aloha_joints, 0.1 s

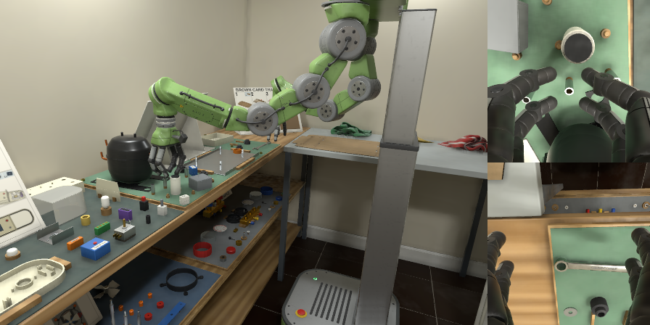R joints 20 -17 58 72 119 149 9, 442 -326 882, 0 0 -100, 0 100 0, 126, tips 18 -74 147, 18 74 147, -18 74 147, -18 -74 147. L joints 26 29 18 64 124 143 -8, 555 431 895, 0 0 -100, 26 97 0, 25, tips 18 20 146, 18 -21 147, -18 -21 147, -18 20 147. Torso joints 725. Base. Camera -93 1272 1248, 39 -87 -29, -91 -42 2
[0.460, 0.503, 0.309, 1.119, 2.167, 2.495, -0.133, 0.20, 0.018, 0.020, 0.146, 0.018, -0.021, 0.147, -0.018, -0.021, 0.147, -0.018, 0.020, 0.147, 0.344, -0.297, 1.010, 1.265, 2.072, 2.608, 0.157, 1.00, 0.018, -0.074, 0.147, 0.018, 0.074, 0.147, -0.018, 0.074, 0.147, -0.018, -0.074, 0.147, 0.725, 0.000, 0.000, 0.000]

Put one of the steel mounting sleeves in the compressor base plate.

[0.461, 0.515, 0.243, 1.120, 2.244, 2.391, -0.056, 0.20, 0.018, 0.020, 0.146, 0.018, -0.020, 0.147, -0.018, -0.020, 0.147, -0.018, 0.021, 0.147, 0.344, -0.297, 1.010, 1.265, 2.072, 2.608, 0.157, 1.00, 0.018, -0.074, 0.147, 0.018, 0.074, 0.147, -0.018, 0.074, 0.147, -0.018, -0.074, 0.147, 0.725, 0.000, 0.000, 0.000]
